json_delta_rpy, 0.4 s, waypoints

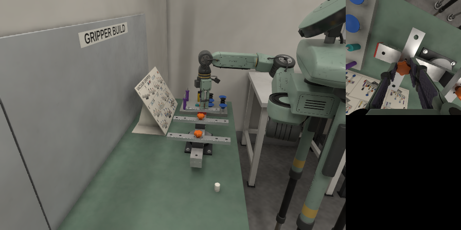R 591 -269 151, 0 0 -100, -54 84 0, 32. Base. Camera 355 824 644, 31 -84 -45, -94 -35 -1

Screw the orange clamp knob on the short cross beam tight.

{"arm": {"position": {"x": -1.0, "y": 1.0, "z": 2.0}, "rotation": {"roll": 0.3, "pitch": -0.1, "yaw": -0.4}, "grip": 0.40}, "base": {"forward": 0.1, "left": 0.0, "turn_left": 0.0}}
